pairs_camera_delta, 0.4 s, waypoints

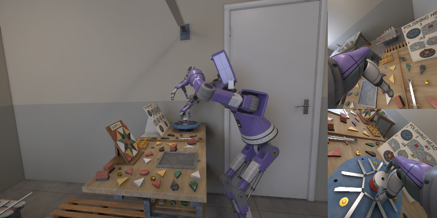R 205 94 1826, 5 99 14, -91 10 -40, 30, tips 16 16 107, 16 78 109, 6 45 63, -10 43 55. L 123 -84 1468, 5 99 15, 99 -7 14, 96, tips 15 12 123, 21 -106 124, 4 -106 125, -13 -107 122. Base. Camera 480, -5 -99 -15

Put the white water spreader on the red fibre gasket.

R: position x=+1 y=+11 z=+2 rotation rx=+0.2 ry=+0.6 rz=-0.1 grip=-15 thumb thumb_x=+1 thumb_y=+6 thumb_z=-1 index index_x=+1 index_y=-6 index_z=-1 middle middle_x=+0 middle_y=+0 middle_z=+0 ring ring_x=+0 ring_y=+0 ring_z=+0 | L: position x=+0 y=+0 z=-1 rotation rx=+0.0 ry=+0.0 rz=-0.1 | base forward=+0 left=+0 turn_left=+0.0
